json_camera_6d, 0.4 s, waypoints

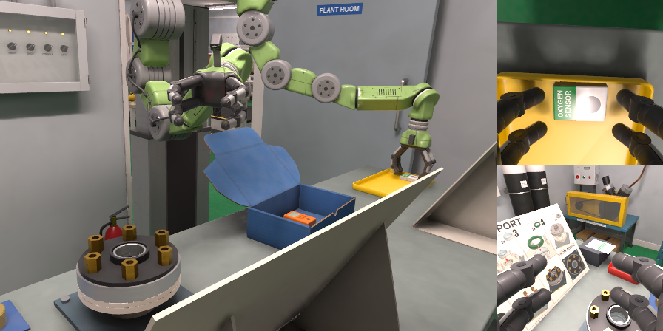R -72 -85 610, -14 50 -86, -99 -8 11, 60, tips 19 -38 147, 18 37 147, -18 37 146, -18 -38 146. L 548 24 1324, -5 96 27, 74 21 -63, 66, tips 19 41 146, 18 -41 146, -18 -40 146, -18 40 146. Base. Camera 1269, 5 -96 -27
{"right": {"position": [-0.072, -0.085, 0.610], "rotation": [0.015, -0.862, -0.506, -0.990, -0.083, 0.112], "gripper": 0.060, "thumb": [0.019, -0.038, 0.147], "index": [0.018, 0.037, 0.147], "middle": [-0.018, 0.037, 0.146], "ring": [-0.018, -0.038, 0.146]}, "left": {"position": [0.548, 0.024, 1.324], "rotation": [0.669, -0.171, 0.724, 0.742, 0.215, -0.635], "gripper": 0.066, "thumb": [0.019, 0.041, 0.146], "index": [0.018, -0.041, 0.146], "middle": [-0.018, -0.040, 0.146], "ring": [-0.018, 0.040, 0.146]}, "base": [0.000, 0.000, 0.000]}

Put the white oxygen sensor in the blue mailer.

{"right": {"position": [-0.072, -0.085, 0.610], "rotation": [0.014, -0.862, -0.507, -0.990, -0.082, 0.112], "gripper": 0.059, "thumb": [0.019, -0.038, 0.147], "index": [0.018, 0.037, 0.147], "middle": [-0.018, 0.037, 0.146], "ring": [-0.018, -0.037, 0.147]}, "left": {"position": [0.548, 0.036, 1.327], "rotation": [0.669, -0.174, 0.723, 0.742, 0.212, -0.636], "gripper": 0.065, "thumb": [0.019, 0.041, 0.146], "index": [0.018, -0.040, 0.146], "middle": [-0.018, -0.041, 0.146], "ring": [-0.018, 0.041, 0.146]}, "base": [0.000, -0.001, 0.000]}
